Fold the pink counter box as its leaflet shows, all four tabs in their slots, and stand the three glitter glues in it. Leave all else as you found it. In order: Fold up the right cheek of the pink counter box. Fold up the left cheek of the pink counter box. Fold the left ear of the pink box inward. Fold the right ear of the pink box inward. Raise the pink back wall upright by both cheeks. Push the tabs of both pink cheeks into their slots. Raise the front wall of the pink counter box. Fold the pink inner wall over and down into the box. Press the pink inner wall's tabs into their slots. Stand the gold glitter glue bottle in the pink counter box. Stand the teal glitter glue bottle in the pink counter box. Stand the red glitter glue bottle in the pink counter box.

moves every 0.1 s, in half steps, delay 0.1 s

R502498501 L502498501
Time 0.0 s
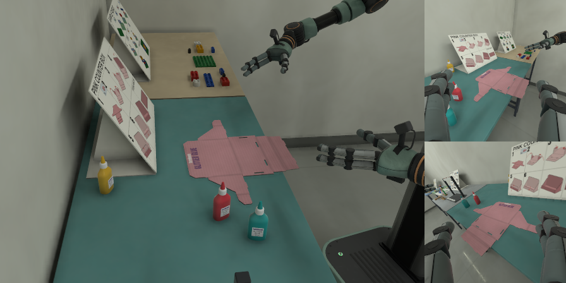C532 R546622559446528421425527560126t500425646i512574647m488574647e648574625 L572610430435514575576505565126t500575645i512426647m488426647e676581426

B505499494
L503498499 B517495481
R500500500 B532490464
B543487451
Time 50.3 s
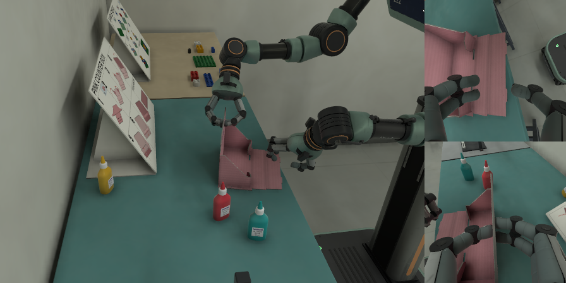C532 R510637491488564424401497514000t500491629i512506630m488505630e594594558 L552657477468579552589544488043t500531629i512471631m488471631e650611459

R492504502500500496500 L486530504
R482506503501500491500 L485530503
R474508506500500488500 L487526502
R475508507497500489500 L486518501
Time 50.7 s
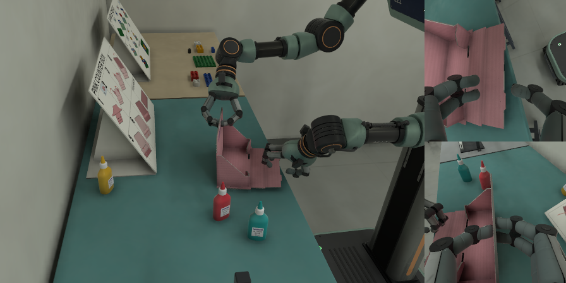C532 R507637491491564424401502514000t500491629i512506630m488505630e588589558 L549663477468579552589544488043t500531629i512471631m488471631e646611460

R485506505 L477508503
R495506504501500498500 L466502506
R502504504 L462498506
R505504503i500485490 L465494505t500494500i500504500m500504500
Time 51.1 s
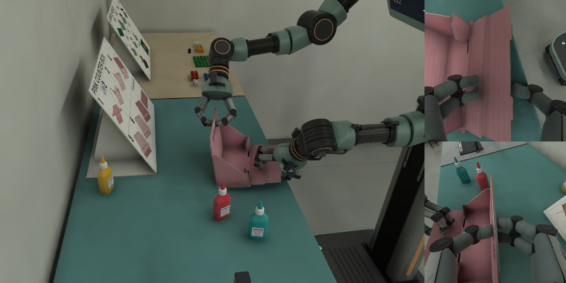C532 R504638492493564423401506514000t500491629i512506630m488505630e584585559 L543664478468579552589544488043t500531629i512471631m488471630e640609460

R512504500501500505500 L475490504t500486500i500512500m500512500
R521504500501500510500 L488482505i500512500m500512500
R531504499502498513500 L491468504t500501500i500502500m500501500
R533504498502498513500 L482456503t500502498i500498499m500498499
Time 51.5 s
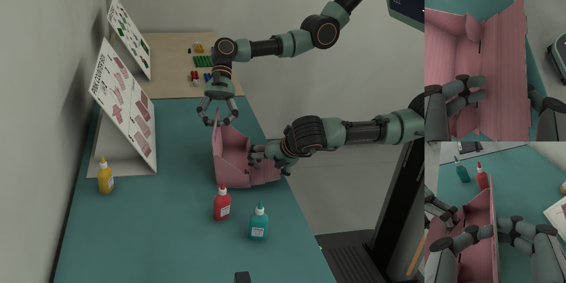C532 R507637491489564424401500514000t500491629i512506630m488505630e589590558 L539661479468579552589544488024t500523631i512481631m488481631e636609461

R527506497 L470454504t500494495i500502497m500502497
R517506498 L462458506t500484490i500510494m500510494
R509508501501500503500 L459468507t500484491m500510495
L462478506t500484492i500512496m500512496
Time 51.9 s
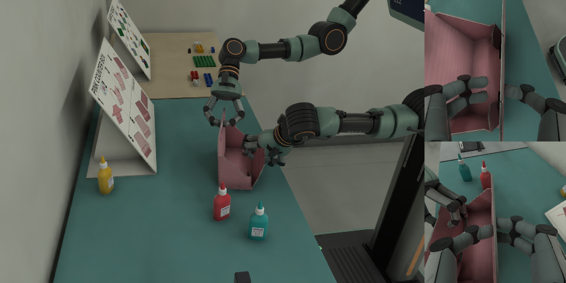C532 R509637491487564424401497514000t500491629i512506630m488505630e594593558 L532653480468579552589544488011t500515624i512486626m488486626e630606461

R508508502 L476490505t500490497
L489494503t500493499i500508498m500506500
Lt500494499i500508498m500503501
Lt500495500i500506499m500502502
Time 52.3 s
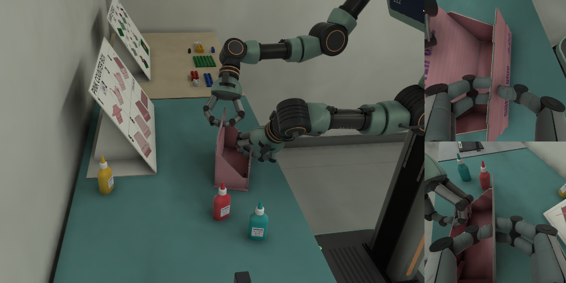C532 R509637491486564424401496515000t500491629i512506630m488505630e594594558 L529653480468579552589543488003t500511625i512489628m488492626e627605461

L501492503500500500500t500498501i500503499m500499502
L508480502499500497500t500500502i500501499m500497502
L521468500499500495500t500501501i500500499m500496501
L552472493t500499500i500502500m500499501
